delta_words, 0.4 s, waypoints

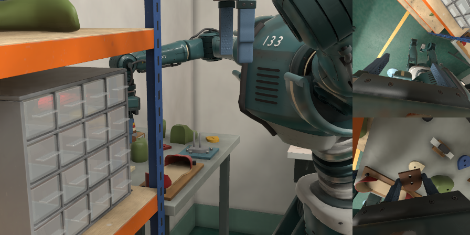R -153 351 1314, -2 100 0, -44 -1 90, 53. L 87 60 721, 0 100 1, -11 -1 99, 110. Base. Camera 460, 0 22 98, 100 1 0

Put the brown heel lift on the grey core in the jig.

R right 137 down 2 away 94 cw 28 tipright 1 close 13 L right 0 B500500500
